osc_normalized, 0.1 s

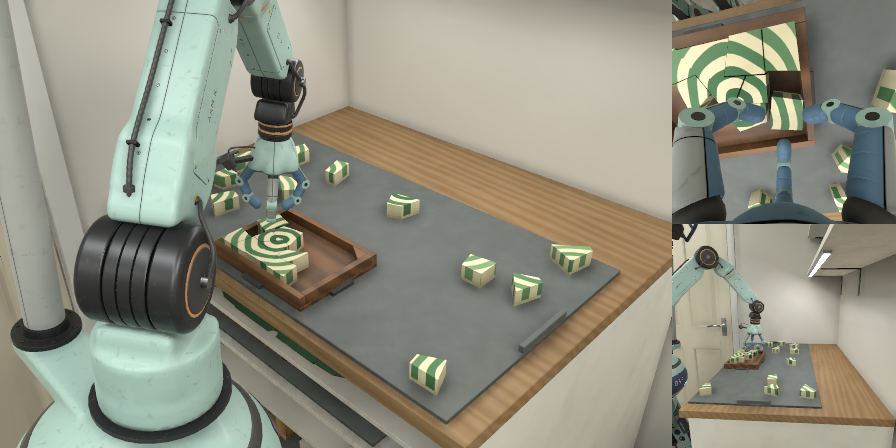R 379 298 950, -13 3 -99, 64 77 -6, 45, tips 0 -31 133, 26 15 132, -26 15 132. Base. Camera -275 -591 1592, 58 63 -52, 73 -69 -3

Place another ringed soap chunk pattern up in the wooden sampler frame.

[0.009, -0.002, 0.001, 0.007, 0.023, -0.021, 0.36, 0.000, 0.000, 0.000, 0.000, 0.000, 0.000, 0.000, 0.000, 0.000, 0.000, 0.000, 0.000]
